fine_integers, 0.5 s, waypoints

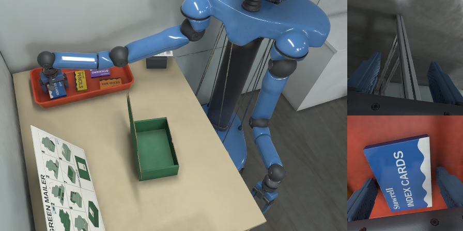R 512 -726 798, -11 -13 -99, 78 -62 0, 94. L 471 397 586, 34 0 -94, 47 87 17, 75. Base. Camera 1195 187 1996, -56 -22 -80, -47 88 8
51178,-72641,79829,27604,13275,-2328,9394,47093,39711,58608,7231,27088,1246,7486,0,0,0

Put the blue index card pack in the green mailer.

51143,-72618,79777,27655,13149,-2320,3849,47095,39708,58593,7232,27092,1243,7486,-11,13,1
